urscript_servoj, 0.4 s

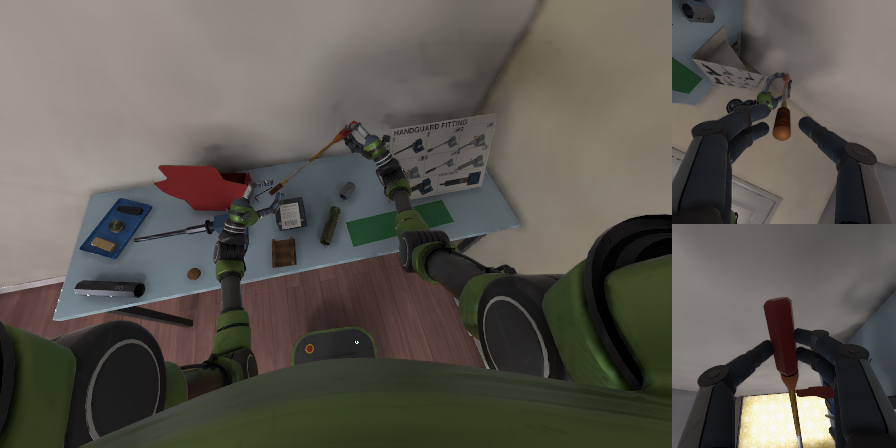R joints 6 28 46 143 -69 46, 785 -137 337, 78 62 -3, -2 -3 -100, 19, tips 0 -18 144, 12 18 146, -12 18 146. L joints 10 -6 88 142 -53 91, 579 131 318, 61 -79 3, 45 39 80, 32, tips 0 25 145, 12 -24 146, -12 -24 147. Torso joints 835. Base. Camera 99 -8 961, 46 -6 -88, -12 -99 0
servoj([0.1078, 0.4917, 0.8033, 2.5012, -1.2017, 0.8097]) # right
rq_move(216) # right
set_thumb([0.000, -0.018, 0.144]) # right
set_index([0.012, 0.018, 0.146]) # right
set_middle([-0.012, 0.018, 0.146]) # right
servoj([0.1793, -0.1035, 1.5362, 2.4868, -0.9213, 1.5876]) # left
rq_move(191) # left
set_thumb([0.000, 0.025, 0.145]) # left
set_index([0.012, -0.024, 0.146]) # left
set_middle([-0.012, -0.024, 0.147]) # left
set_torso([0.835])
set_base([0.000, 0.000, 0.0000])

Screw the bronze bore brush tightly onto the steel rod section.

servoj([0.1069, 0.4912, 0.8045, 2.5053, -1.1972, 0.8141]) # right
rq_move(247) # right
set_thumb([0.000, 0.009, 0.132]) # right
set_index([0.012, -0.005, 0.136]) # right
set_middle([-0.012, -0.008, 0.134]) # right
servoj([0.1346, -0.1856, 1.7282, 2.1533, -0.4056, 2.4190]) # left
rq_move(214) # left
set_thumb([0.000, 0.020, 0.145]) # left
set_index([0.012, -0.017, 0.146]) # left
set_middle([-0.012, -0.016, 0.147]) # left
set_base([0.000, 0.000, -0.0001])
